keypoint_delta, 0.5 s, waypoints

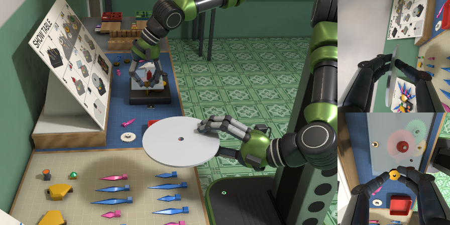R -63 545 995, 1 100 1, 97 -1 25, 15, tips 0 -17 144, 12 15 146, -12 15 146. L 89 448 603, -91 -17 37, -16 98 7, 0, tips 0 9 144, 12 -7 146, -12 -6 146. Base. Camera 625, 1 56 83, 100 -2 0

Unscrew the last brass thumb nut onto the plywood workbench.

R500496503493500523507500471t500495500i500504500m500504500 L500500500500500500500500500t500475486i500527483m500523487 B500500500
